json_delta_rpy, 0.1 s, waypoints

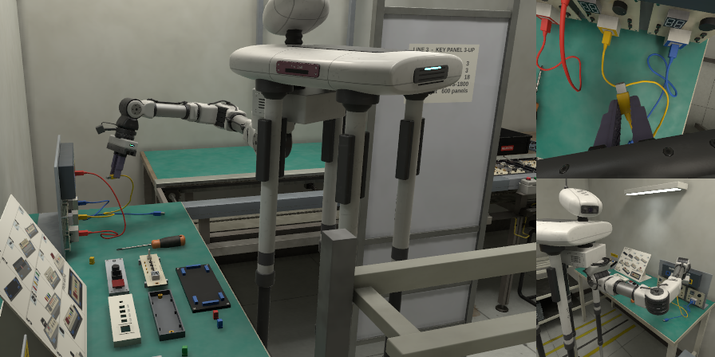R 669 292 169, 2 32 -95, 100 -8 -1, 14. Base. Camera -837 1259 677, 63 -72 -28, -75 -66 3

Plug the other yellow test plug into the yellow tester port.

{"arm": {"position": {"x": 27.6, "y": 32.3, "z": 23.6}, "rotation": {"roll": 0.5, "pitch": -0.4, "yaw": -21.0}, "grip": 0.00}, "base": {"forward": 0.3, "left": 0.4, "turn_left": 0.1}}
